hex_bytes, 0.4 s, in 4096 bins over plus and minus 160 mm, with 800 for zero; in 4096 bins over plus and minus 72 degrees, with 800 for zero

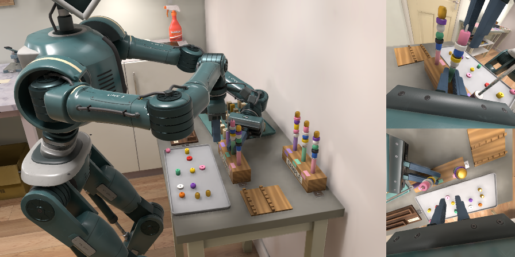R 35 545 985, 0 100 0, 6 0 -100, 23. L 86 611 1022, -47 34 -81, -87 0 50, 11. Base. Camera 1478, -3 47 88, 100 6 0

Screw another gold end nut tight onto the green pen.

662B29A7D805800689CA6800800800800800800FFC800800800
